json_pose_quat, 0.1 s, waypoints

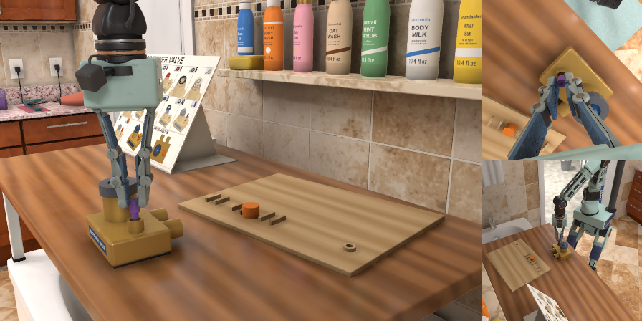R 421 -16 99, 1 1 -100, -54 84 0, 13. Base. Camera -39 -463 302, 83 49 -25, 50 -86 -2
{"arm": {"position": [0.421, -0.016, 0.099], "rotation": [0.006, -0.280, 0.960, 0.001], "gripper": 0.013}, "base": [0.000, 0.000, 0.000]}

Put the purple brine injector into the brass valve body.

{"arm": {"position": [0.421, -0.016, 0.089], "rotation": [0.006, -0.275, 0.961, -0.004], "gripper": 0.008}, "base": [-0.001, 0.000, 0.000]}
